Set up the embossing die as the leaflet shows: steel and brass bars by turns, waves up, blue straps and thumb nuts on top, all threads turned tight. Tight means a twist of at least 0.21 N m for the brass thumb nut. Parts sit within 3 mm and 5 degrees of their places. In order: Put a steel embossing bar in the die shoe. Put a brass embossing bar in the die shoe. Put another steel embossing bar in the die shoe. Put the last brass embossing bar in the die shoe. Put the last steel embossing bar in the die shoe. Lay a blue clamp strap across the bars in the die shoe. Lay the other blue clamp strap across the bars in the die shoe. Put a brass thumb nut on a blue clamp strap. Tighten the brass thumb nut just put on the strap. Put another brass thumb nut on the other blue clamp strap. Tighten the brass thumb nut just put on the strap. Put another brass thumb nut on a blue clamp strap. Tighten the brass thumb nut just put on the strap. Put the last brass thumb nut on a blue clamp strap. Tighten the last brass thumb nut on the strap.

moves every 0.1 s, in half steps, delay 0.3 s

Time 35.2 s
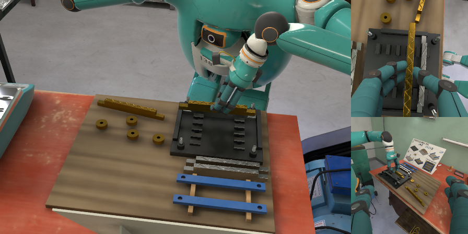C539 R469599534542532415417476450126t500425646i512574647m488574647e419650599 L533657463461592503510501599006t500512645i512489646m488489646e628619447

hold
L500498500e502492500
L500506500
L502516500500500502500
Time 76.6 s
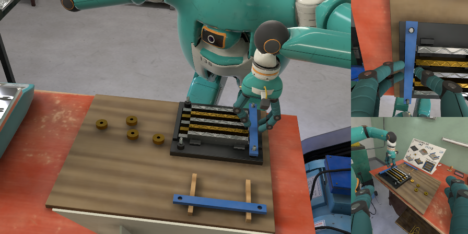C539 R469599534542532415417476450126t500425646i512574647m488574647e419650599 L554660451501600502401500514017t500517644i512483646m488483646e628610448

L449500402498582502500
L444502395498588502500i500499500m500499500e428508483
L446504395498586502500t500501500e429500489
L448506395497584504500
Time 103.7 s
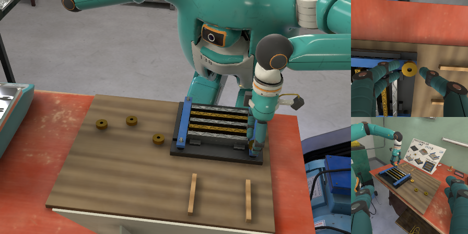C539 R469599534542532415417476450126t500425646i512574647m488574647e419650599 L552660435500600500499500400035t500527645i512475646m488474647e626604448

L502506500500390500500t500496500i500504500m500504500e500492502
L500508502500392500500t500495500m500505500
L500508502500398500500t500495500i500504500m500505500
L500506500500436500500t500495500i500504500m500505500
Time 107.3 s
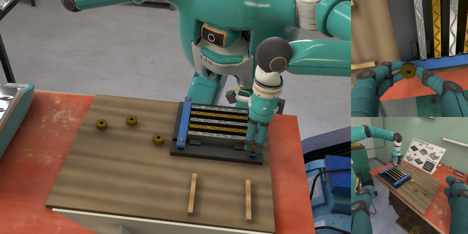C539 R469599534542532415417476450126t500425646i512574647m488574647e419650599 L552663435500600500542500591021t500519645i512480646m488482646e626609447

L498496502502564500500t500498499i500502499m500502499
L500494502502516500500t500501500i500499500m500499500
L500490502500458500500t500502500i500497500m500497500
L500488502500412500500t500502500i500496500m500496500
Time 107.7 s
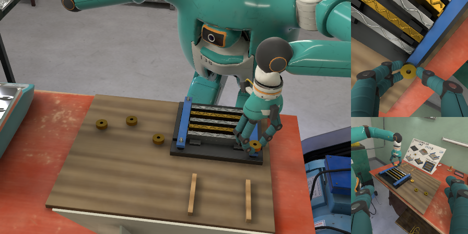C539 R469599534542532415417476450126t500425646i512574647m488574647e419650599 L552663435500600500593500536021t500519645i512481646m488482646e626610447

L498492502500392500500t500503500i500495500m500496500
L500498502500390498500t500504500i500497500m500495500e500490500
L500502500500390498500t500504500
L498500500500390500500i500499500
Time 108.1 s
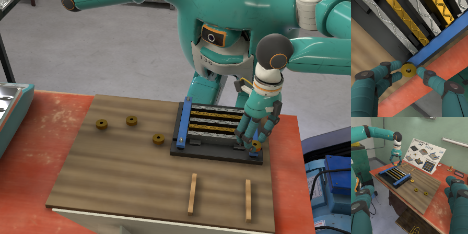C539 R469599534542532415417476450126t500425646i512574647m488574647e419650599 L552661435500600500572500569027t500522645i512478646m488479646e626609447

L498498500500390500500
L498500500500390500500e500488500
L498500500500390500500
L500500500500390500500
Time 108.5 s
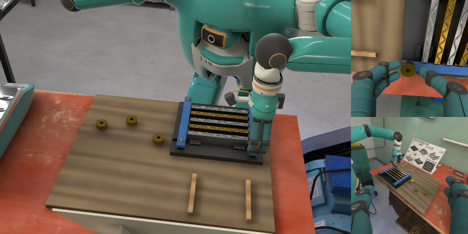C539 R469599534542532415417476450126t500425646i512574647m488574647e419650599 L552661435500600500498500600034t500526645i512475646m488475646e626608447

L500502500500390498500
L500500498500390498500
L498500498500390500500e500492502
L500500500500390500500
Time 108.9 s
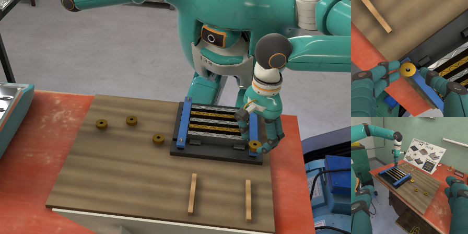C539 R469599534542532415417476450126t500425646i512574647m488574647e419650599 L552661435500600500425500566035t500527645i512475646m488474646e626606448

L500500500500390500500
L500500498500392498500e500490502
L500500498500390498500
L500498498500390500500
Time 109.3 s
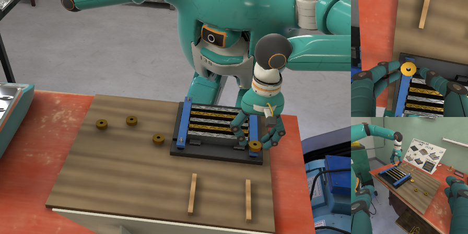C539 R469599534542532415417476450126t500425646i512574647m488574647e419650599 L552661435500600500401500489035t500527645i512475646m488474646e625605448

L502500498500392500500
L502500500500392498500
L500500500500390498500e498488502
L500500500500390500500
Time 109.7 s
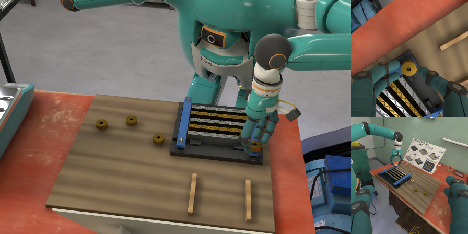C539 R469599534542532415417476450126t500425646i512574647m488574647e419650599 L552661435500600500441500419035t500527645i512475646m488474646e625604448

L502500500500390500500
L502502500500392500500
L502502500500390500500
L502506500500390498500t500496500i500503500m500504500e500490502
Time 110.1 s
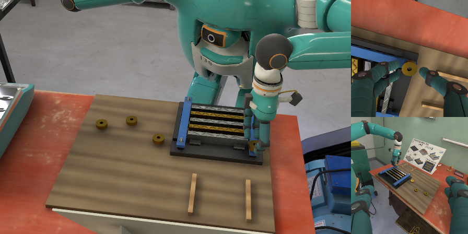C539 R469599534542532415417476450126t500425646i512574647m488574647e419650598 L552661435500600500520500402035t500527645i512475646m488474646e625602448

L500508502500390498500t500495500
L500508502500398500500i500504500m500504500
L500506500500438500500t500495500i500504500m500504500
L500502500500478500500t500501500i500504501m500504500
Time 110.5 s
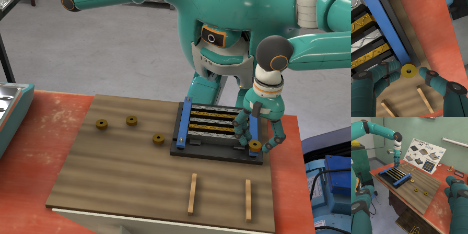C539 R469599534542532415417476450126t500425646i512574647m488574647e419650599 L552661435500600500586500448032t500525645i512476646m488476646e626601449

Lt500501500m500504500
Lt500498499i500499500m500501500
L500500500500508500500t500491498i500503499m500504499
L500500500500546500500t500485495i500508497m500509497
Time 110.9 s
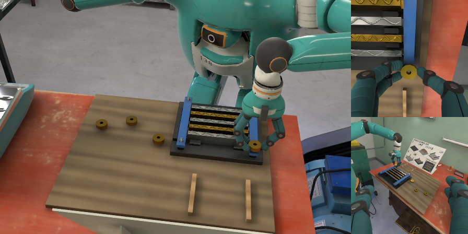C539 R469599534542532415417476450126t500425646i512574647m488574647e419650599 L552662435500600500599500484025t500522646i512480646m488480646e626601449

L500500498500590500500t500481493i500512496m500513495
L498500500500610502500t500480491i500513495m500516494e500502500
L496498499500614502500t500478490i500514494m500518493
L496498499500612500500t500476489i500515494m500520492
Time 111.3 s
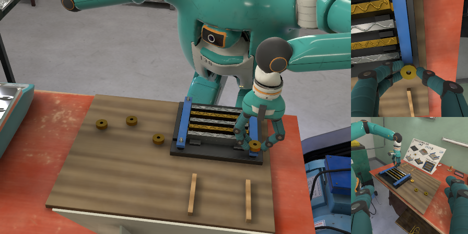C539 R469599534542532415417476450126t500425646i512574647m488574647e419650599 L553663435500600500592500461021t500520645i512482646m488481646e626601449

L496498499500612500500
L496498501500614502500
L496498501500614502500e498500500
L495498503500614500500
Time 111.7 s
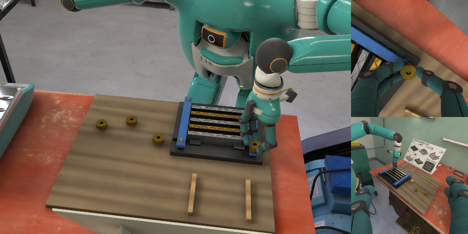C539 R469599534542532415417476450126t500425646i512574647m488574647e419650598 L553663434500600500532500405019t500519645i512483645m488482646e626603448

L495498503500612500500
L495498505500612500500
L497498505500614502500
L497498505502616502500e500500500
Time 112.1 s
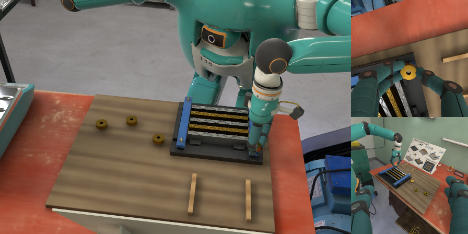C539 R469599534542532415417476450126t500425646i512574647m488574647e419650598 L552663434500600500450500414019t500519645i512484645m488482646e626604448

L497498505502614500500
L499498506500614500500
L499498506500614502500
L501498506500612500500
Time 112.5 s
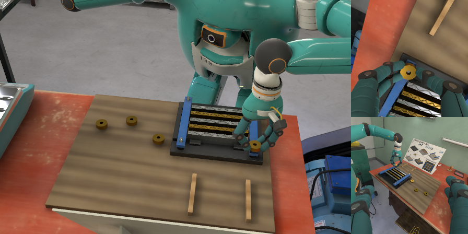C539 R469599534542532415417476450126t500425646i512574647m488574647e419650599 L552663434500600500402500481019t500519645i512483645m488482646e625605448

L501498506500614500500e502500498
L501498504500614500500
L503498505500614500500
L504498503500614500500
